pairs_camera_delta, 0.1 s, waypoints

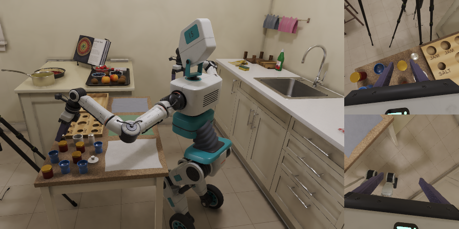R 53 -229 1859, -4 90 44, 63 -31 71, 128. L -567 108 1215, -49 78 40, 4 -43 90, 58. Base. Camera 744, 4 -90 -44

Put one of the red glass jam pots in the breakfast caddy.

R: position x=+0 y=+0 z=+0 | L: position x=+0 y=+6 z=+3 rotation rx=-0.3 ry=+6.5 rz=+3.2 grip=-3 | base forward=+0 left=+0 turn_left=+0.0
